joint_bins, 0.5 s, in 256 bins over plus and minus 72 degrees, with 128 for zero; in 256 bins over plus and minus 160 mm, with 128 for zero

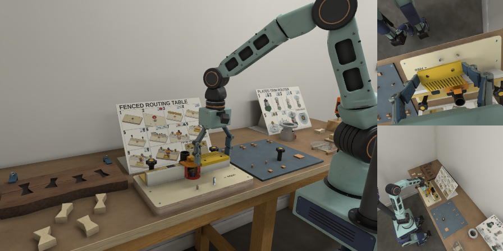R joints -69 19 -36 112 13 53 26, 368 258 118, 1 -1 -100, -1 100 -1, 119. Torso joints 284. Base. Camera -291 760 474, 82 -50 -28, -51 -86 2

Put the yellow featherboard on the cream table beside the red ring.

126 138 134 130 134 117 133 200 128 128 128 128
